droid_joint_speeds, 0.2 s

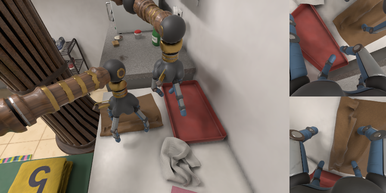R joints 43 65 -108 105 52 -86 -15, 620 -159 861, 11 -14 -98, 10 99 -12, 165, tips 0 -92 179, 92 0 178, 0 92 179, -92 0 179. L joints 16 65 -78 74 62 -93 95, 761 -1 964, 0 0 -100, -76 -64 0, 26, tips 0 23 179, 146 0 158, 0 -23 179, -146 0 158. Torso joints 451. Base. Camera 834 -444 1419, -26 62 -74, 94 33 -5

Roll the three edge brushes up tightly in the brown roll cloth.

[-0.01, 0.06, 0.04, 0.02, 0.07, -0.03, 0.08, 0.16, 0.000, 0.000, 0.000, 0.000, 0.000, 0.000, 0.000, 0.000, 0.000, 0.000, 0.000, 0.000, 0.00, -0.01, 0.00, -0.01, 0.00, 0.01, 0.00, 0.87, 0.000, 0.000, 0.000, 0.000, 0.000, 0.000, 0.000, 0.000, 0.000, 0.000, 0.000, 0.000, 0.006, 0.000, 0.000, 0.00]
